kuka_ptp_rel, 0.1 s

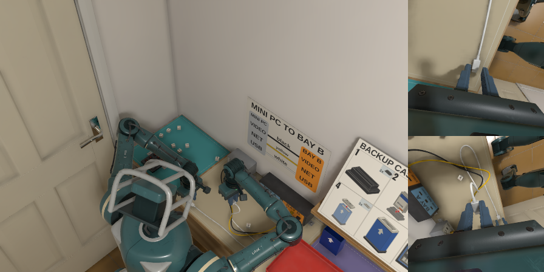R joints 103 21 -87 104 104 -95 3, 392 -28 997, 0 0 -100, -99 17 0, 15. L joints 106 47 -120 127 88 -69 169, 348 176 839, -1 0 -100, -100 -3 1, 23. Torso joints 331. Base. Camera -373 -673 2500, 46 48 -75, 70 -71 -3

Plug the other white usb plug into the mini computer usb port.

R: GRIP(0.0)
L: PTP_REL {A1 -0.91, A2 -0.28, A3 -0.39, A4 -0.32, A5 -1.06, A6 0.59, A7 0.32}
